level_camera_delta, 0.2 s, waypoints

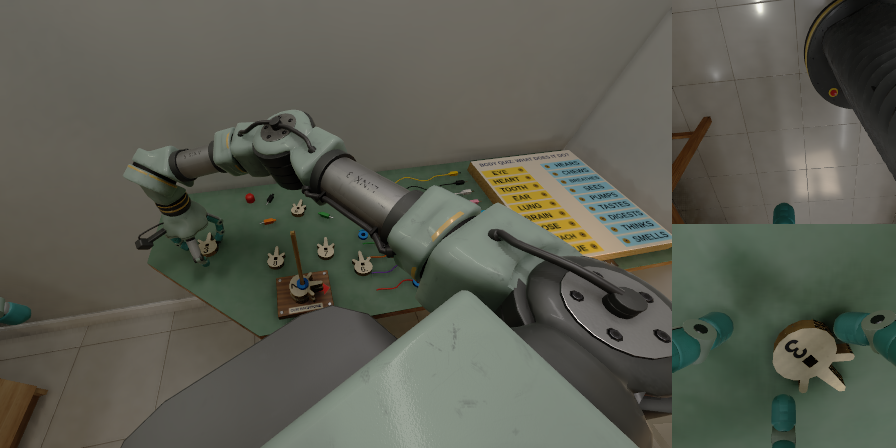R -328 561 386, 0 100 0, -39 0 92, 71, tips 0 -44 146, 37 22 146, -37 21 146. L -379 258 54, 0 100 0, 83 0 56, 142, tips 0 82 147, 71 -41 147, -71 -41 147. Base. Head -34 50. Camera 598, 0 77 64, 100 0 0

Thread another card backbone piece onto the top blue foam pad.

R501518500500500500499t500500500i500500500m501500499 L500500500 B500500500
